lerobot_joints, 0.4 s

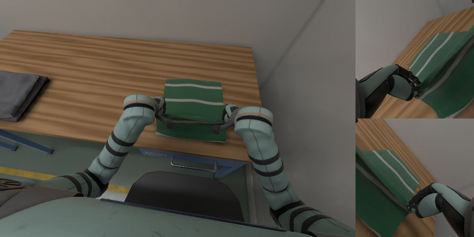R joints 15 14 -26 133 42 -126 75, 391 -124 904, 3 1 -100, 100 4 3, 0, tips 15 38 103, 18 49 106, 4 42 102. L joints 15 12 -26 133 40 -127 74, 391 122 905, 4 0 -100, -100 4 -4, 0, tips 13 -38 102, 20 -49 105, 3 -48 105. Torso joints 273. Base. Head 8 55. Camera 109 10 1383, 49 8 -87, 14 -99 -1
{"right_j1.pos": 15.1, "right_j2.pos": 13.9, "right_j3.pos": -26.1, "right_j4.pos": 133.1, "right_j5.pos": 41.5, "right_j6.pos": -125.9, "right_j7.pos": 75.3, "right_grip.pos": 0, "right_thumb_x.pos": 15.1, "right_thumb_y.pos": 37.6, "right_thumb_z.pos": 102.7, "right_index_x.pos": 17.6, "right_index_y.pos": 49.0, "right_index_z.pos": 105.7, "right_middle_x.pos": 4.0, "right_middle_y.pos": 41.8, "right_middle_z.pos": 102.1, "left_j1.pos": 14.7, "left_j2.pos": 11.8, "left_j3.pos": -25.9, "left_j4.pos": 132.9, "left_j5.pos": 39.8, "left_j6.pos": -126.6, "left_j7.pos": 73.6, "left_grip.pos": 0, "left_thumb_x.pos": 12.6, "left_thumb_y.pos": -37.6, "left_thumb_z.pos": 102.0, "left_index_x.pos": 20.0, "left_index_y.pos": -49.0, "left_index_z.pos": 105.3, "left_middle_x.pos": 3.0, "left_middle_y.pos": -47.6, "left_middle_z.pos": 104.6, "t1.pos": 273.0, "forward.pos": 0.0, "left.pos": 0.0, "turn_left.pos": 0.0, "pan.pos": 8.0, "tilt.pos": 55.1}

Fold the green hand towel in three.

{"right_j1.pos": 20.7, "right_j2.pos": 12.7, "right_j3.pos": -22.8, "right_j4.pos": 124.2, "right_j5.pos": 52.1, "right_j6.pos": -132.1, "right_j7.pos": 77.7, "right_grip.pos": 0, "right_thumb_x.pos": 17.0, "right_thumb_y.pos": 61.9, "right_thumb_z.pos": 88.3, "right_index_x.pos": 16.5, "right_index_y.pos": 26.6, "right_index_z.pos": 94.9, "right_middle_x.pos": 4.2, "right_middle_y.pos": 38.0, "right_middle_z.pos": 100.0, "left_j1.pos": 18.5, "left_j2.pos": 10.9, "left_j3.pos": -22.8, "left_j4.pos": 125.5, "left_j5.pos": 48.6, "left_j6.pos": -131.9, "left_j7.pos": 77.0, "left_grip.pos": 0, "left_thumb_x.pos": 16.4, "left_thumb_y.pos": -60.4, "left_thumb_z.pos": 89.5, "left_index_x.pos": 16.1, "left_index_y.pos": -28.7, "left_index_z.pos": 95.1, "left_middle_x.pos": 3.9, "left_middle_y.pos": -38.3, "left_middle_z.pos": 100.1, "t1.pos": 272.5, "forward.pos": 0.0, "left.pos": 0.0, "turn_left.pos": 0.0, "pan.pos": 8.1, "tilt.pos": 55.1}
